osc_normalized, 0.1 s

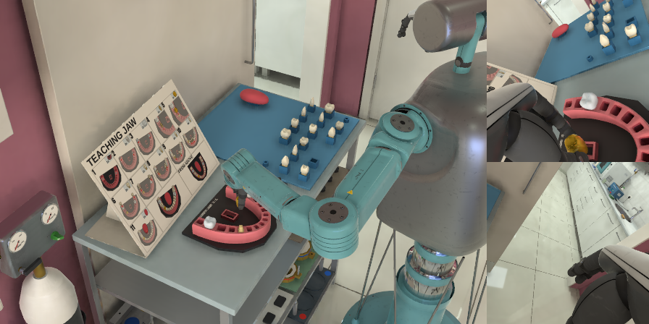R 400 -330 272, 0 0 -100, 98 -20 0, 96, tips 15 -12 123, 21 106 124, 4 106 125. L 344 455 105, 1 0 -100, -84 55 -1, 10, tips 15 -28 124, 16 -61 126, 6 -44 66. Base. Camera -495 1203 1133, 58 -52 -63, -67 -75 1

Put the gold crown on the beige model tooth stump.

[0.000, 0.000, 0.000, 0.000, 0.000, 0.000, -1.00, 0.000, 0.000, 0.000, 0.000, 0.000, 0.000, 0.000, 0.000, 0.000, -0.065, 0.051, -0.009, 0.005, -0.001, -0.045, 1.00, 0.000, 0.000, 0.000, 0.000, 0.000, 0.000, 0.000, 0.000, 0.000, 0.000, 0.000, 0.000]
